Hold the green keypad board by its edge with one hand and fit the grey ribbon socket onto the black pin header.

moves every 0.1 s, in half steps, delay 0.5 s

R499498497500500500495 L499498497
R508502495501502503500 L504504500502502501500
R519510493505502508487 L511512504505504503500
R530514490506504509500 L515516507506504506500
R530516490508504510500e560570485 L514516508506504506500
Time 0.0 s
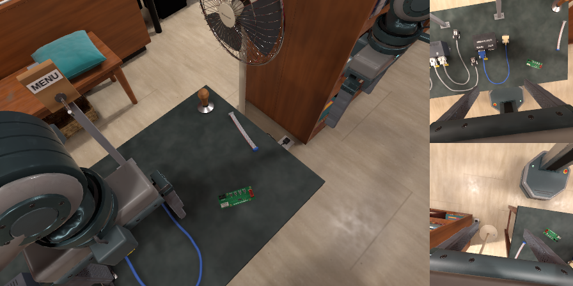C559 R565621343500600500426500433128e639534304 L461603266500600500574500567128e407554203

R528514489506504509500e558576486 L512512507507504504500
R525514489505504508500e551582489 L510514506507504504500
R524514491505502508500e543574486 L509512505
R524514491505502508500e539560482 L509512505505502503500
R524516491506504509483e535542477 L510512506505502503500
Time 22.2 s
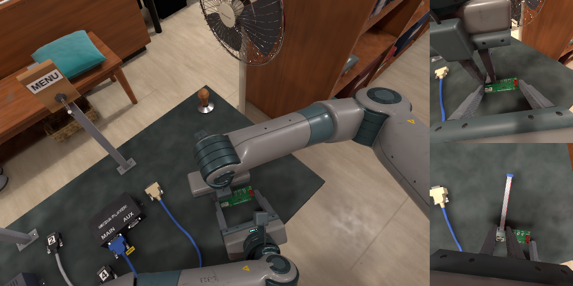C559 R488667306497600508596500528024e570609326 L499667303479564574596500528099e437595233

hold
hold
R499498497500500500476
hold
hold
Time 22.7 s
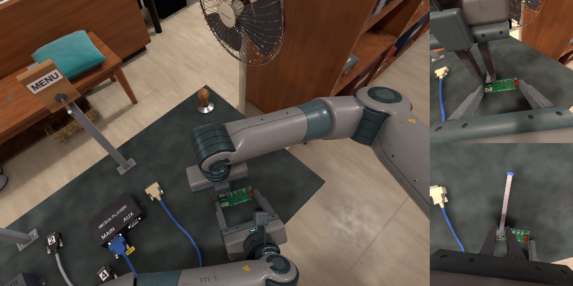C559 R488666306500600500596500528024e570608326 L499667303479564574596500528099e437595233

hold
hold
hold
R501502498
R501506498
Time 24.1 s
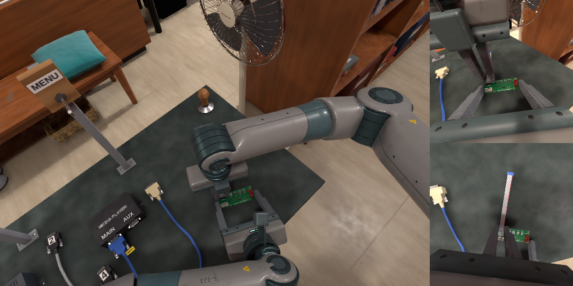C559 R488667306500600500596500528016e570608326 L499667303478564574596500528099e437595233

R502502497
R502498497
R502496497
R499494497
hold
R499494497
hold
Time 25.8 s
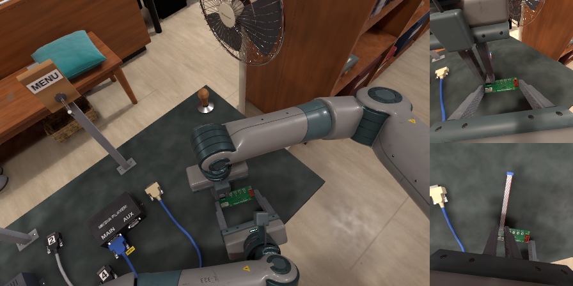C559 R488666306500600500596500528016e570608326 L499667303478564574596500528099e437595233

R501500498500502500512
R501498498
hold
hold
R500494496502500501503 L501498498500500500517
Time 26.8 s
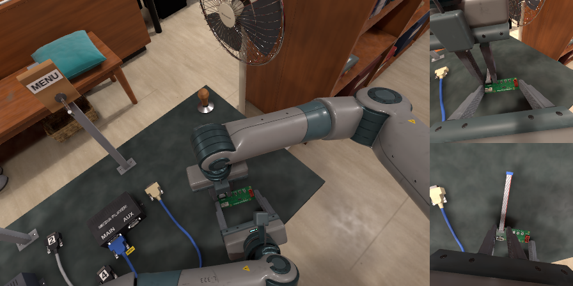C559 R488667306500600500596500527031e570609326 L499667303479564573596500528108e437595233

R501430498e493450512 L512440453500500500503e496464502
R500446496e494454510 L513438447e496464502
R500460496 L514444450e496470502
R499476497 L510456460
R499488497500500500503 L506468471
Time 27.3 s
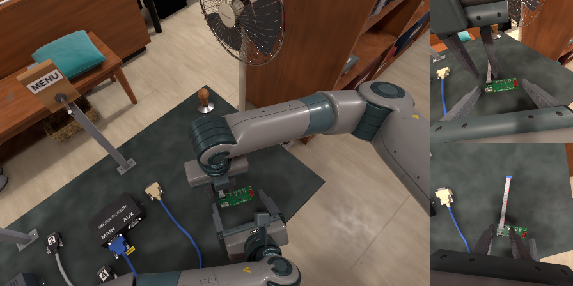C559 R488657306500600500596500527043e569604327 L500664301479564573596500528119e436593233

L503480483
hold
L500496496
hold
hold
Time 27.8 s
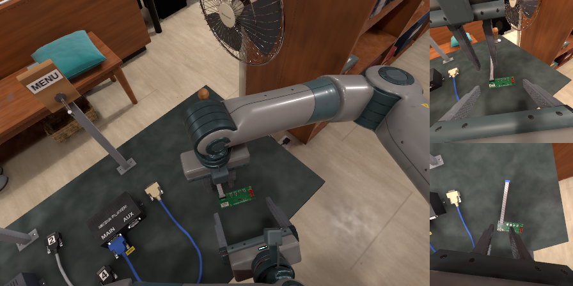C559 R488649306500600500596500527046e569597328 L502653292479565573596500528122e436587234

hold
hold
hold
hold
hold
R499500497
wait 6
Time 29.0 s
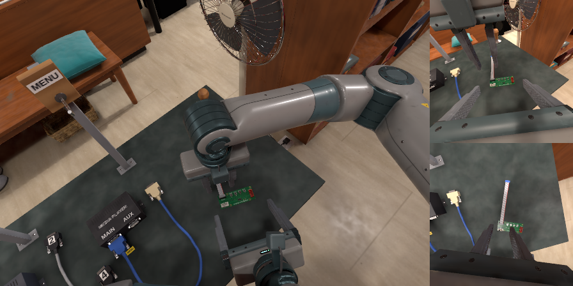C559 R488649306500600500596500527046e569597328 L503652291479565573596500528122e436587234

hold
hold
hold
hold
hold
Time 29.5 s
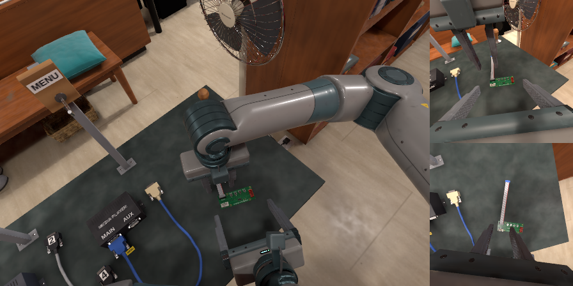C559 R488650306500600500596500527046e569597328 L503652291479565573596500528122e436587234

hold
hold
hold
hold
hold
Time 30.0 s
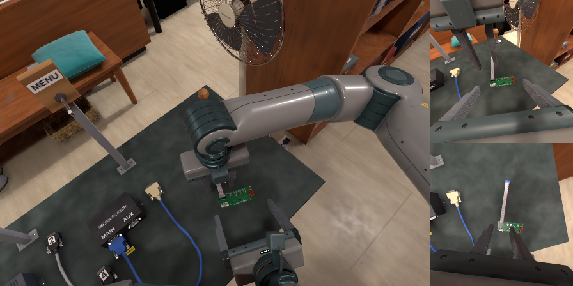C559 R488650306500600500596500527046e569597328 L503652291479565573596500528122e436587234

done
